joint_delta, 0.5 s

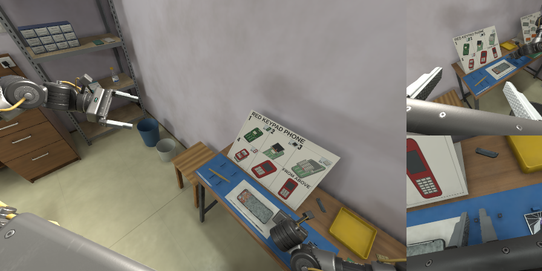R joints 42 30 -109 98 55 -89 -104, 485 -245 32, 61 -35 -71, -50 -86 0, 19. L joints 20 82 -14 103 -43 40 -134, 498 415 424, 43 -82 -38, -90 -35 -26, 110. Torso joints 838. Camera 128 26 775, 68 23 -70, 32 -95 0

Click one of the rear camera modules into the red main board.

R480498525483489518494497
